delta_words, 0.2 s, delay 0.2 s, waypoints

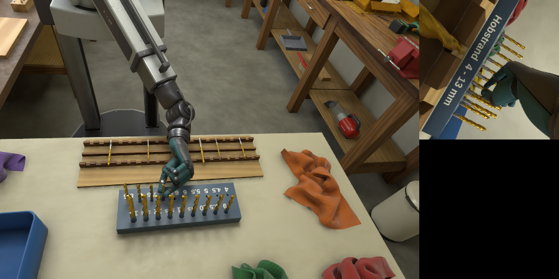R -32 591 324, -58 20 -79, 81 0 -59, 0, tips 21 44 122, 21 61 123, 6 29 74, -9 26 81, -17 28 71. Base. Camera 1468, 11 75 65, 99 -15 0

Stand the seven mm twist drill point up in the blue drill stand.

R right 1 near 1 tipaway 1 tipright 1t501496500i499500500m500500500r500500500l500500500 B500500500
